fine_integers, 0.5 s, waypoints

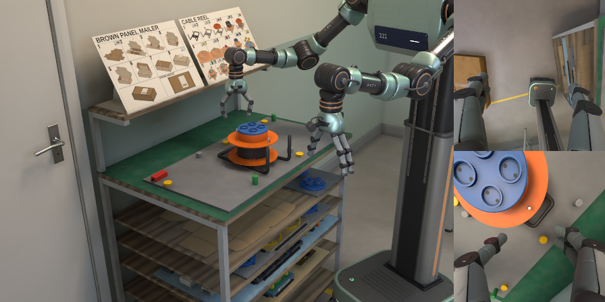R 507 -470 178, 4 7 -100, 86 -51 0, 76, tips 0 -46 146, 12 47 147, -12 48 147. L 656 236 270, 0 0 -100, 0 -100 0, 126, tips 0 75 145, 12 -74 147, -12 -74 147. Base. Camera 1537 1170 853, -47 -79 -40, -85 52 -4
50738,-46964,17800,-26948,-15292,-1161,7601,0,-4574,14568,1151,4691,14667,-1152,4782,14665,65621,23559,26980,-31395,-9,23,12610,0,7514,14544,1151,-7408,14653,-1152,-7408,14653,0,0,0

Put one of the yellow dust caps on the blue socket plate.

50605,-55687,8415,-31065,-2639,-2638,5219,0,-3472,14571,1151,3190,14668,-1151,3275,14666,65689,23608,26919,-31407,-9,29,12610,0,7516,14543,1152,-7410,14652,-1152,-7410,14652,2,-8,-2
